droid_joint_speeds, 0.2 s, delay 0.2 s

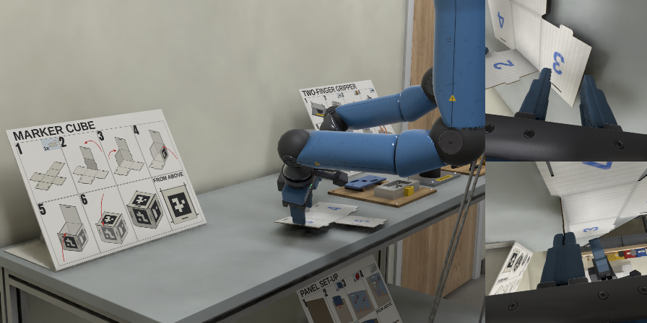R joints 6 23 52 50 -92 -111, 527 -89 74, -12 78 -62, -99 -16 0, 1. L joints 5 -10 98 38 -75 2, 433 111 61, 28 -58 -76, -12 77 -63, 37. Torso joints 831. Base. Camera -357 1412 496, 58 -79 -21, -81 -59 0

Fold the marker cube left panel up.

[0.00, -0.01, 0.02, 0.00, 0.00, 0.01, 1.00, -0.12, 0.03, -0.15, 0.02, 0.17, 0.00, 0.60, 0.000, 0.000, 0.000, 0.00]
